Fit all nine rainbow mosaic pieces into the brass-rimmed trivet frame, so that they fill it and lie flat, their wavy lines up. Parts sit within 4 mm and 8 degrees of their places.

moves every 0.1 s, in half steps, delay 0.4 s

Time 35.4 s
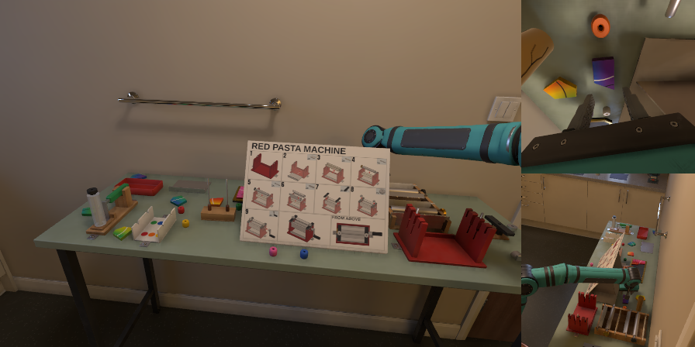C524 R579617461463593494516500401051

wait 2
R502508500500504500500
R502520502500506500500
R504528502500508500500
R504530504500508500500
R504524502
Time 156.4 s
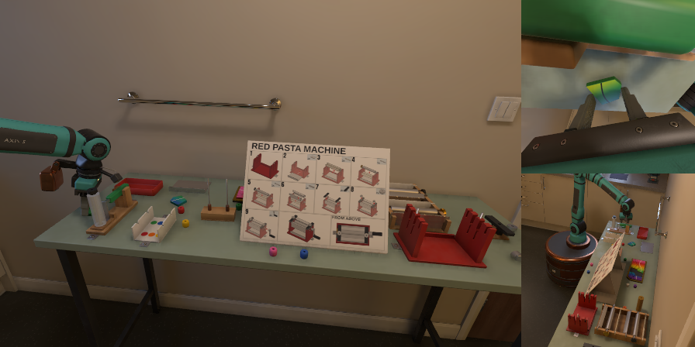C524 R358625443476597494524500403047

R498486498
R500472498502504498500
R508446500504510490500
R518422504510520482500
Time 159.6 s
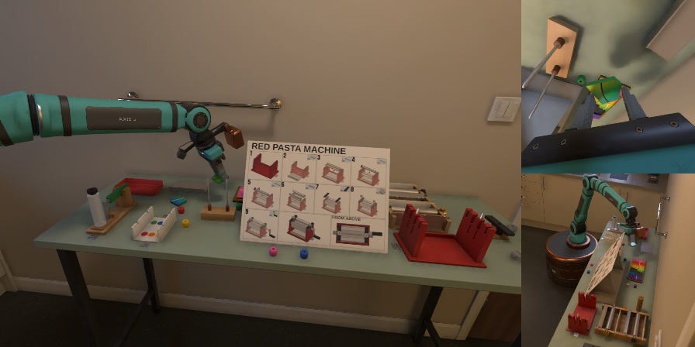C524 R472601466531592523446497584047

R622544506490576514500
R610546503488570512500
R588546501488556510500
R566546501490544506500
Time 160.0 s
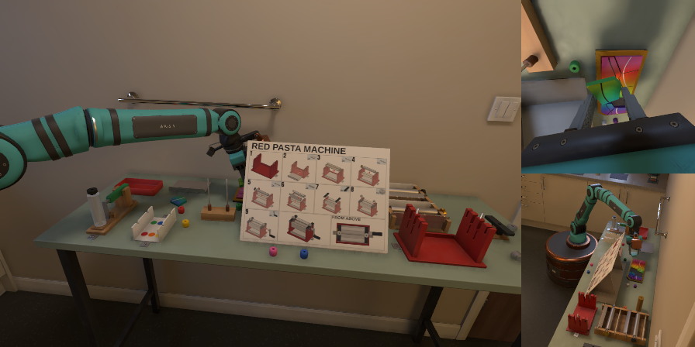C524 R494606469530595512492490599047

R540538499492528504500
R520528498
R508514498
R502504498
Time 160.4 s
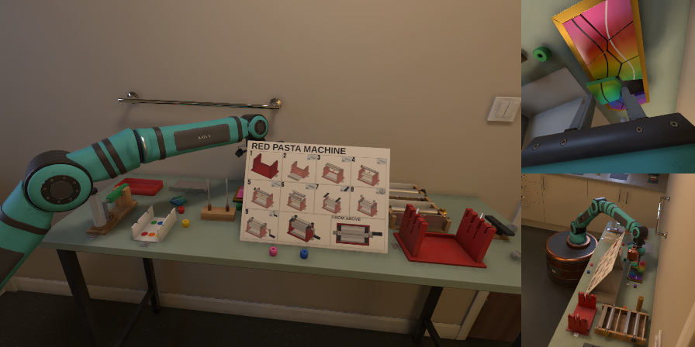C524 R512614470524597495530497595047

hold
hold
hold
hold
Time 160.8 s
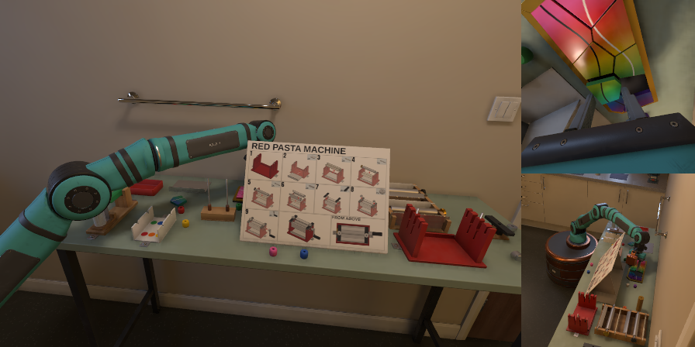C524 R516619470523597490539500592047

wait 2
R498500498
R498504496
R498508496
R498508496
R498508498
R498508498
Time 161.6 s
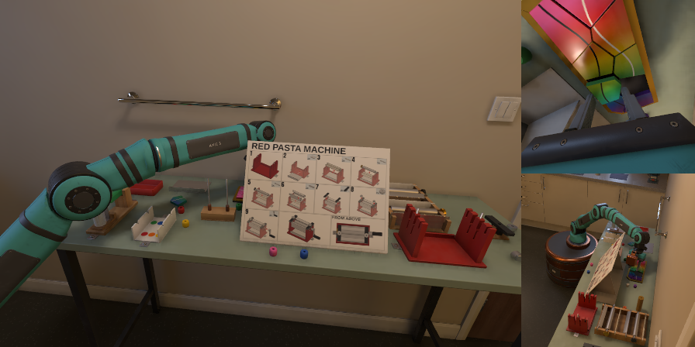C524 R516620470523597490539500592047

R498508498
R496506496
R496504496
R498502496
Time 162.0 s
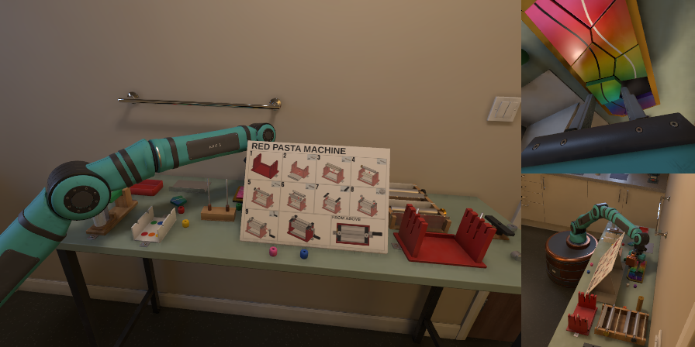C524 R516622470523597490539500592047

hold
hold
R498500498500500500510
R498500498500500500506
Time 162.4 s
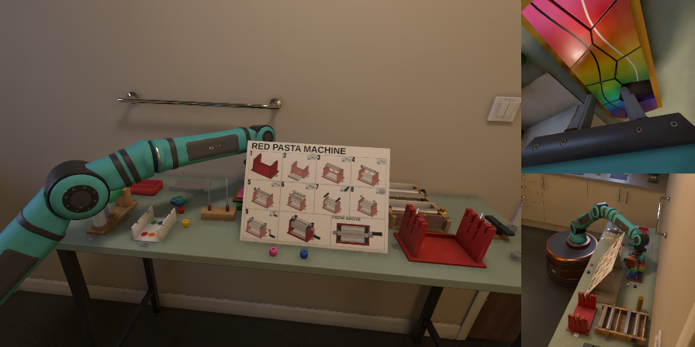C524 R516623470523597490539500592047

hold
hold
hold
hold
R498486498500500500516
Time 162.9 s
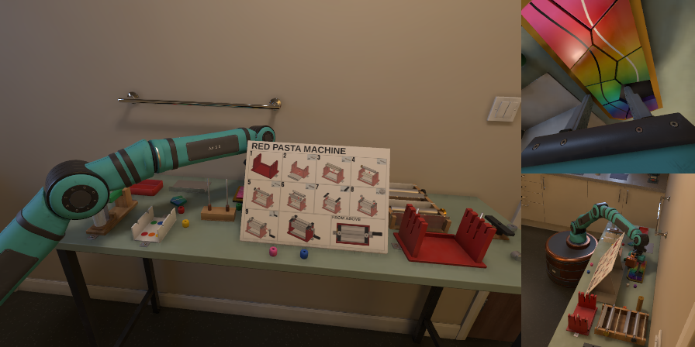C524 R516624470523597490538500592054

R496474500502502500500
R484450506508504496500
R468430514516508494500
R440422527528516492500
R415426539536522490500
R393446547542530493500
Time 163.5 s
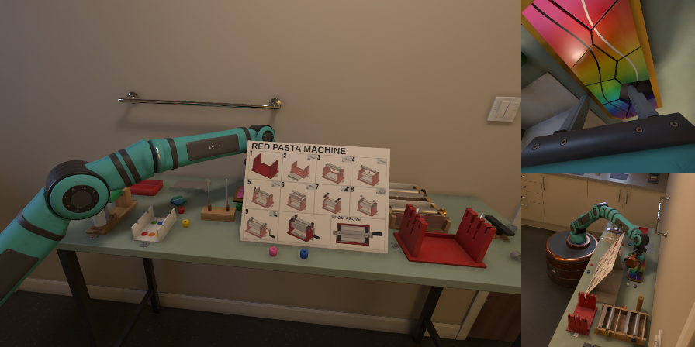C524 R516623470522597490539500592069

R379464548542536495500
R371482542538540501500
R370490536532542504500
R366494526526544506500
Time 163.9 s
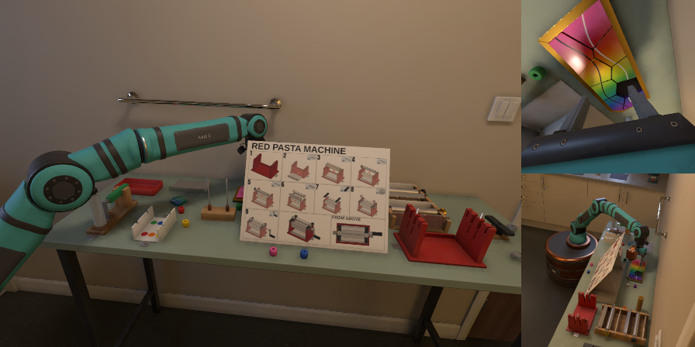C524 R508612474526597501545487588069

R364494514520546508500
R362494498514548512500
R362496484510550516500
R366500468504554520500
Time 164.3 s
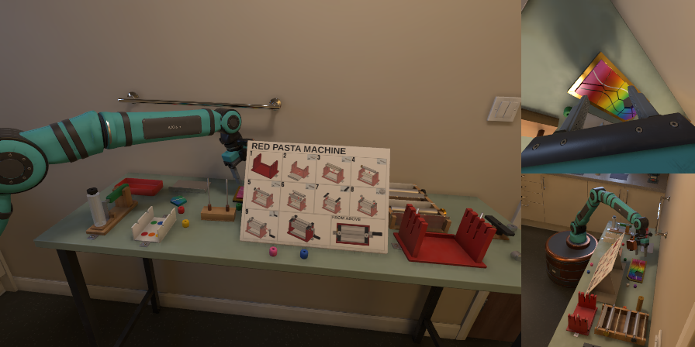C524 R488608482530594516563469571069

R371504454498556524500
R377508438486558526500
R383514430476558530500
R395518427466556532500
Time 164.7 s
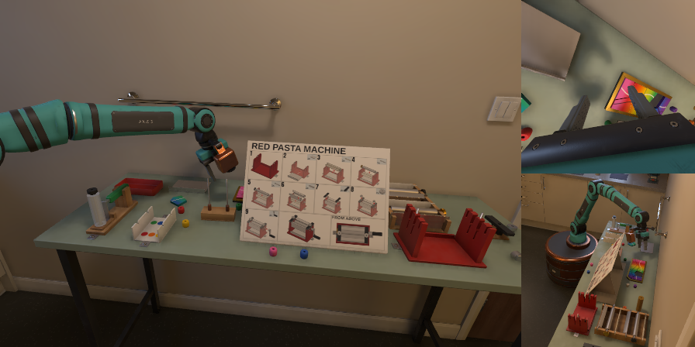C524 R465607483529594517581467548069

R409524429460550531500
R429528439460540527500
R447532451466530522500
R468530468476520514500
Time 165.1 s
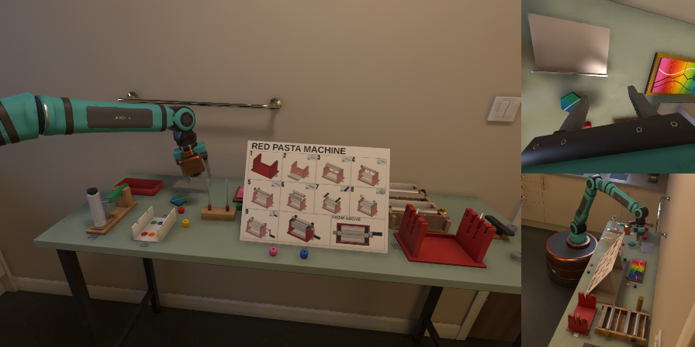C524 R445609475520598504596480520069

R482526480
R492516490494504504500
hold
hold
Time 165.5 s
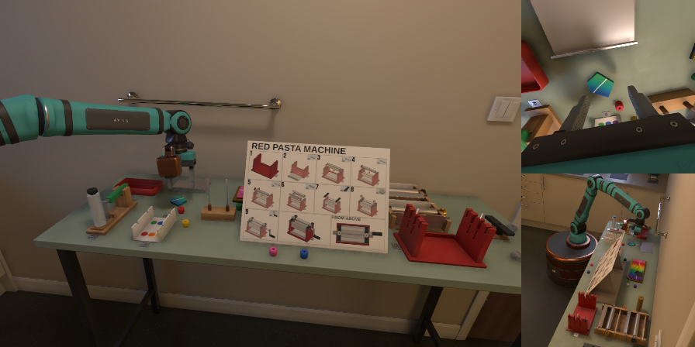C524 R431614465503598481600497497069

R500498498
hold
hold
hold
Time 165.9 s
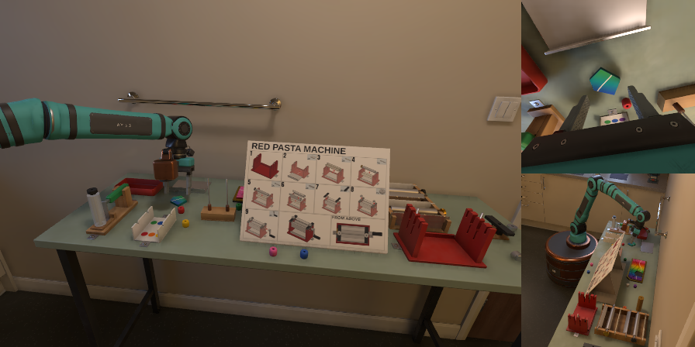C524 R429618463499597475600499492069

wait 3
R498508500
R498520500
R498528502500502502500
R498528500
R498522500
R498518498
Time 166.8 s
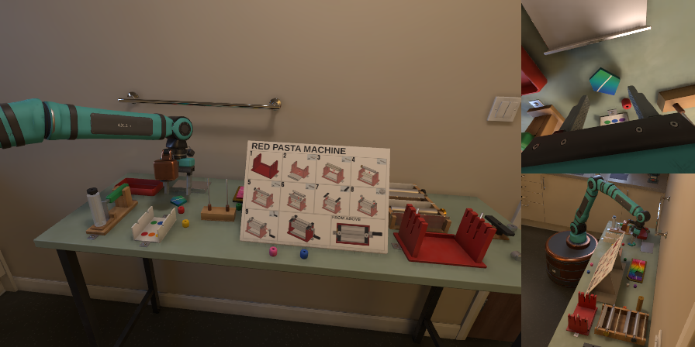C524 R429618463498597475600500492069

hold
hold
hold
hold
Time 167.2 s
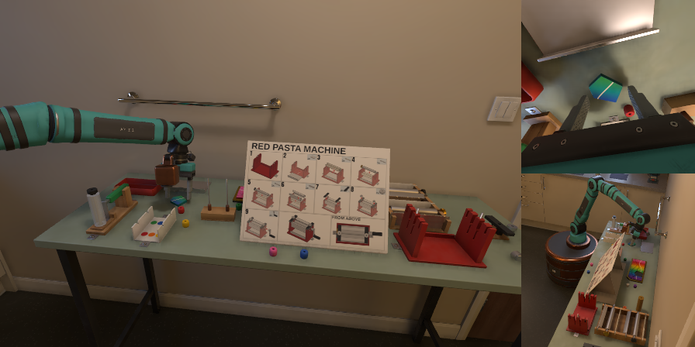C524 R429623464497597475600501491069

R500498498500500500496
hold
R500498498500500500496
R498496498
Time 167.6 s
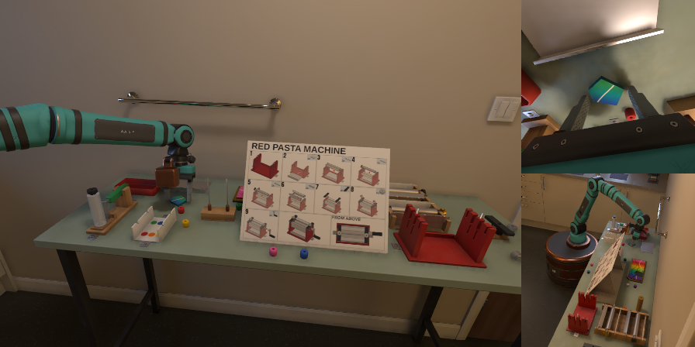C524 R429625464497597475600501491069

R498496498500500498496
hold
R498496498500500500496
hold
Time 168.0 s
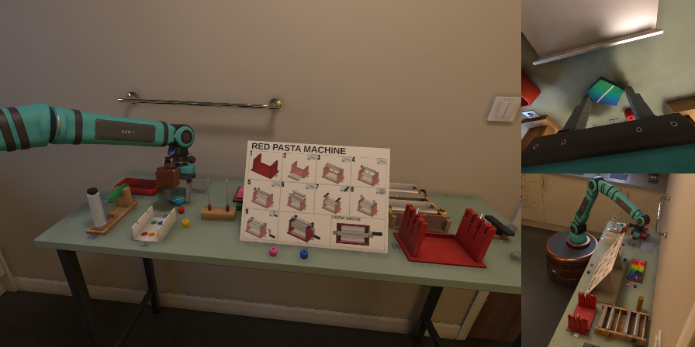C524 R429625464497597475600501491061

hold
hold
R500486498
R502472498502498498500
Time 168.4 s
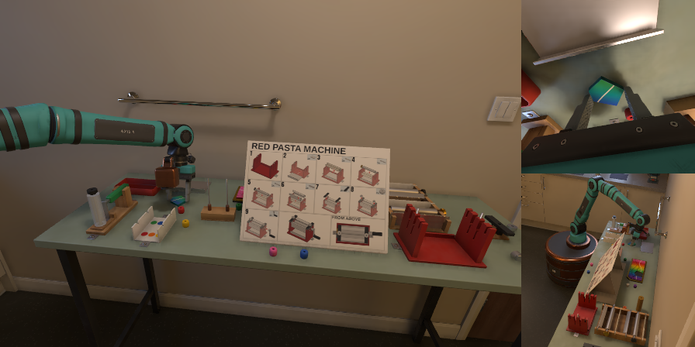C524 R429625464498597475600500491057

R510446502510492496500
R518424508518482490500
R536402516530468482500
R552394527540454477500
R572404535540440471500
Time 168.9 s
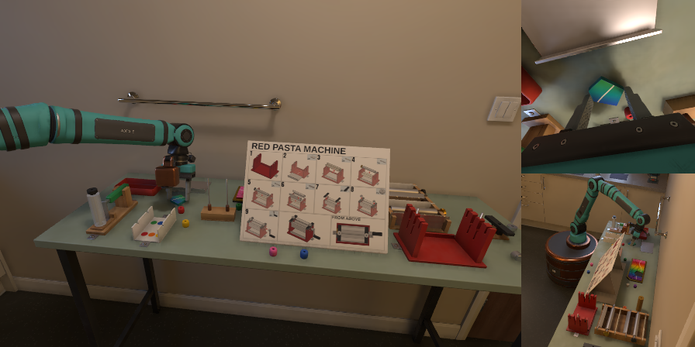C524 R429623464497597475600500491057

R585422543536428468500
R597448547524420468500
R607468547512418468500
R615486544502416468500
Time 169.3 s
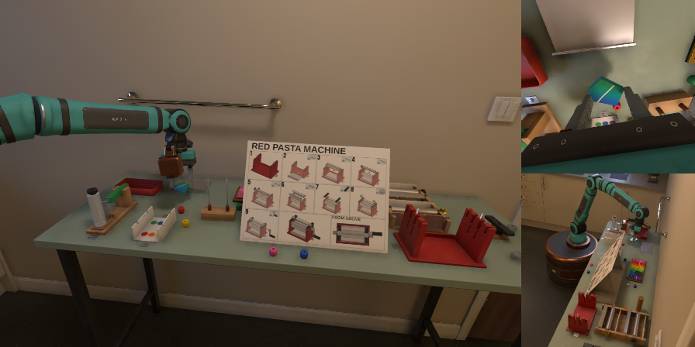C524 R434610466507599489600493506057

R621500540494416468500
R630512532488416470500
R634520524484420470500
R636526514478422472500
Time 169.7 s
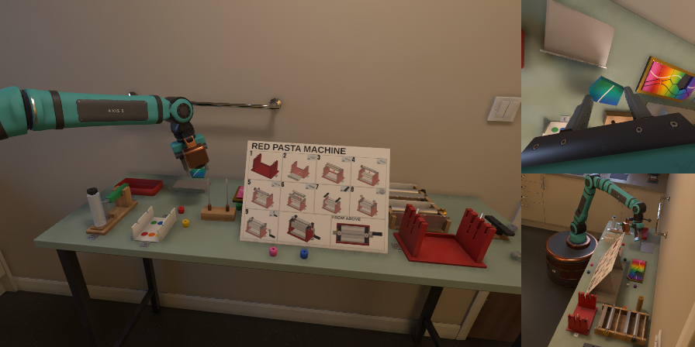C524 R449600474523597512586474545057

R636526506476426474500
R636528500472430478500
R636528496470436482500
R636532496468440488500
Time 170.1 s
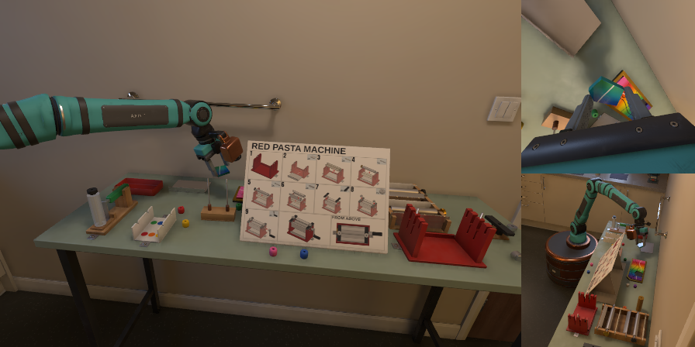C524 R470601480531593520550466580057

R632534496468444496500
R620534500470450504500
R608536503472458508500
R586538505478466510500
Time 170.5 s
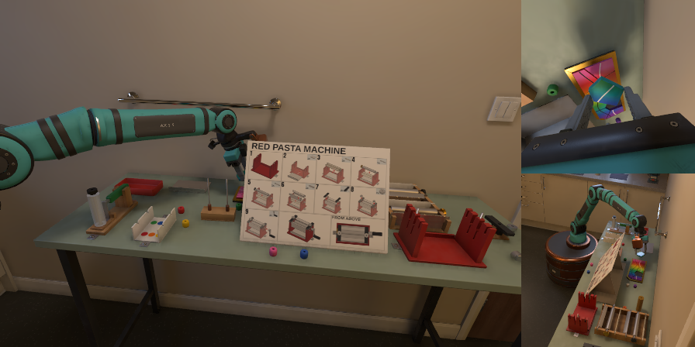C524 R493606481535592520509476597057

R568540503482474510500
R544536499490482508500
R524528498494490504500
R508518498
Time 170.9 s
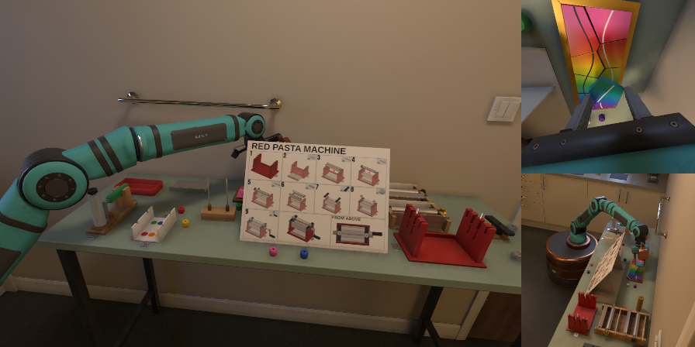C524 R513611481530595513480493598057

hold
hold
hold
hold
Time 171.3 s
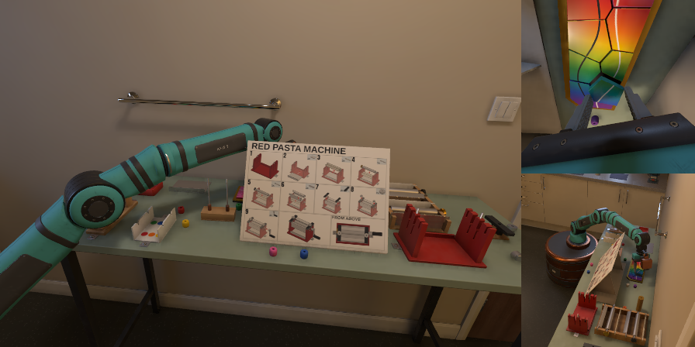C524 R523618481524597508468500595057

hold
hold
hold
R498500498
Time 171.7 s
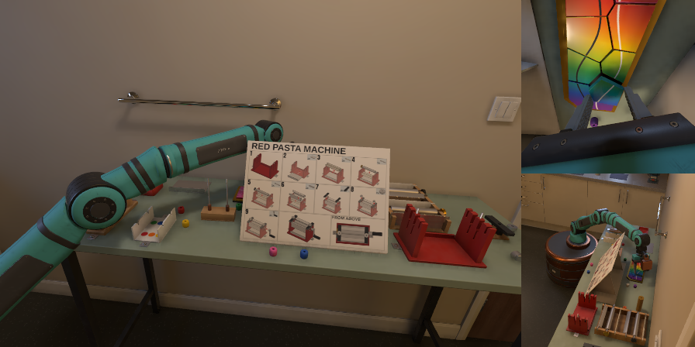C524 R523619481524597508467500594057

R498504496
R498506496
R498506496
R498506498
R498508498
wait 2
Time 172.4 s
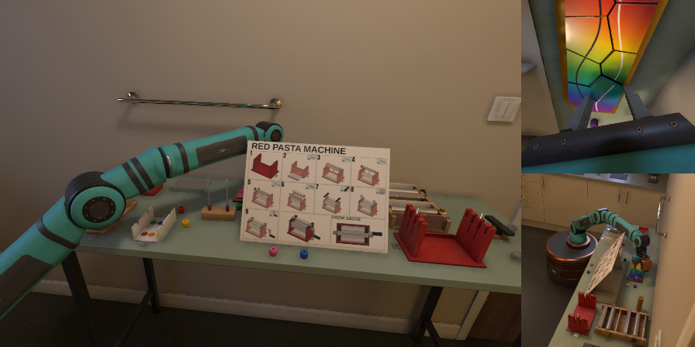C524 R523621481524597508467500594057

R498498498
R498498498
hold
hold
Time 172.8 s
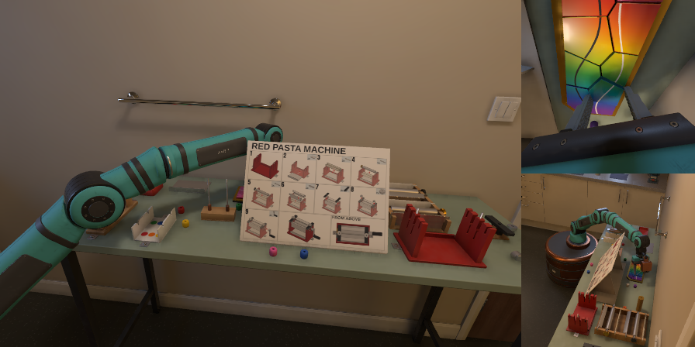C524 R523622481524597508467500594057

hold
R500498498500500500510
R500498498500500500506
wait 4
R498488498
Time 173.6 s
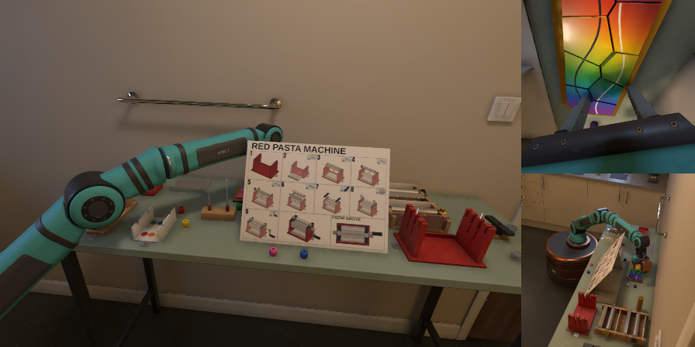C524 R523622481524597508467500595067

R496476498500500498500
R488454494502502492500
R476436490504506486500
R458426483508510478500
R442426477512512472500
R434422477516514476500
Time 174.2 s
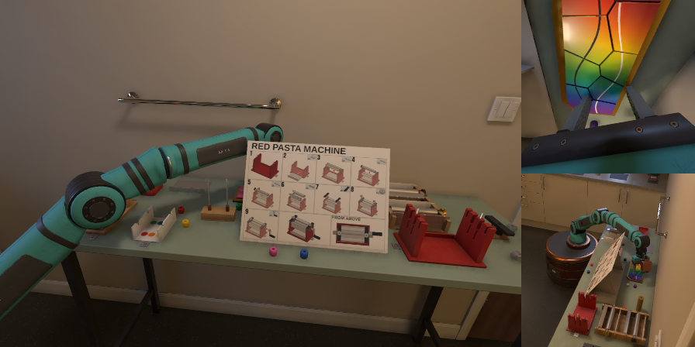C524 R523621481524597508467500595063

R432408479522518488500
R436396487526520500500
R440388493526520510500
R444388499522518514500
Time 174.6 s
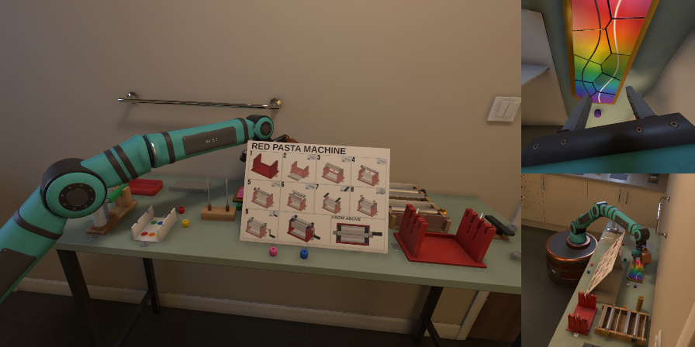C524 R518611480534593510472500596063

R450392501520516514500
R456406501516514514500
R464420502514512512500
R472438500510508508500
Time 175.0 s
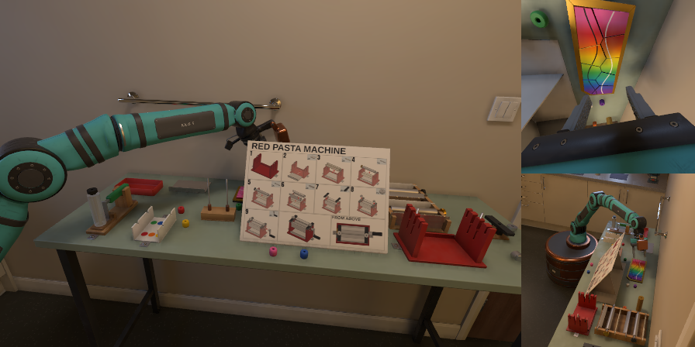C524 R508596477539590518482488598063

R480456500506506506500
R488472498
R494484498502502502500
hold
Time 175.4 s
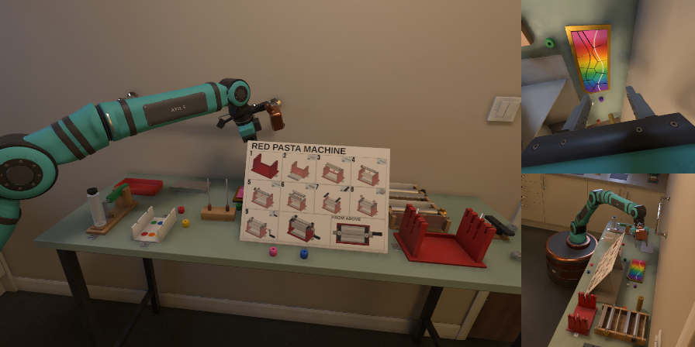C524 R500580478534591524492478597063

hold
R498496498500500500537
hold
hold
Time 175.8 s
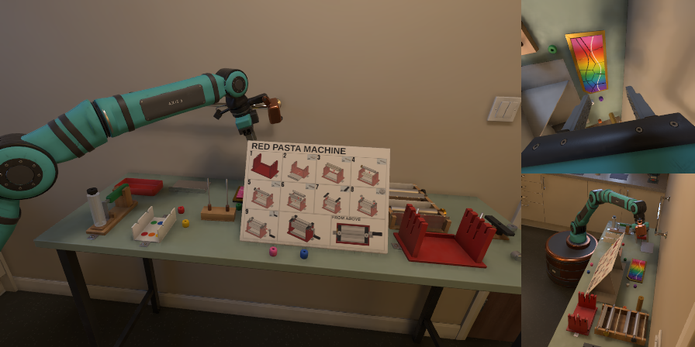C524 R498575478532591525495475597063

R498496496
hold
hold
hold
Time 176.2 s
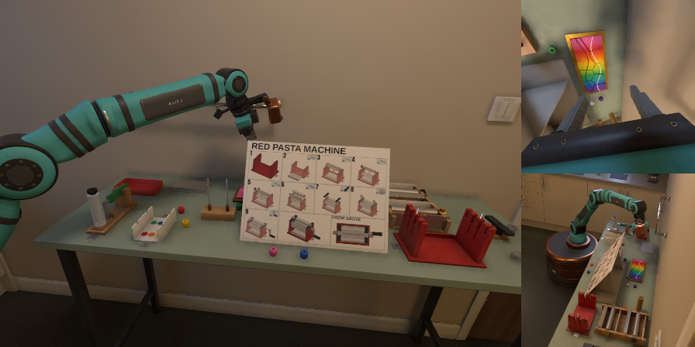C524 R498575478532591525496475597086

hold
hold
hold
hold
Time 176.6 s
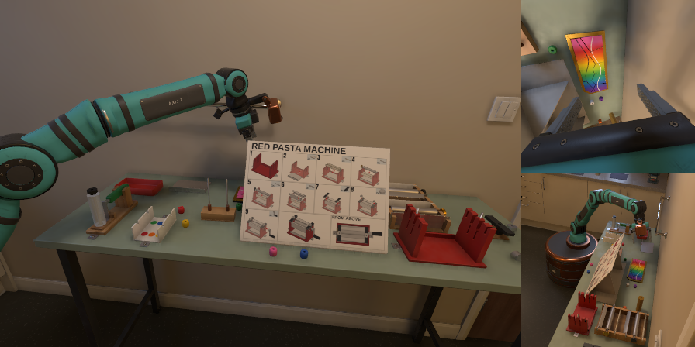C524 R498574478532591525496475597100

hold
hold
hold
hold
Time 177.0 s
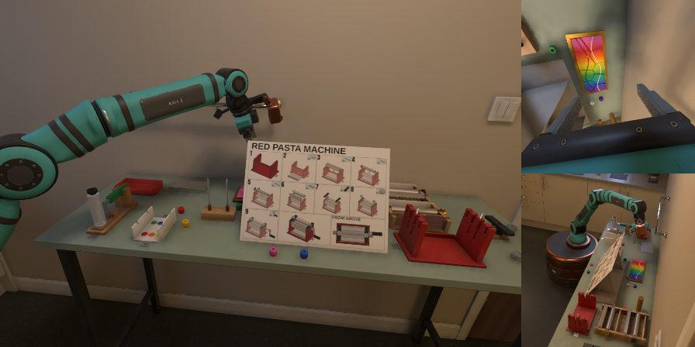C524 R498575478532591525496475597100

hold
hold
hold
hold
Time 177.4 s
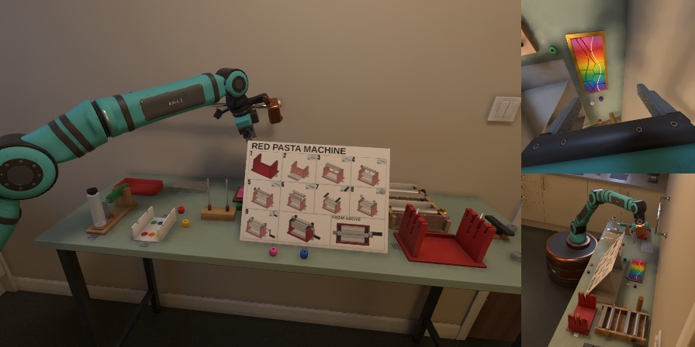C524 R498575478532591525496475597100

done
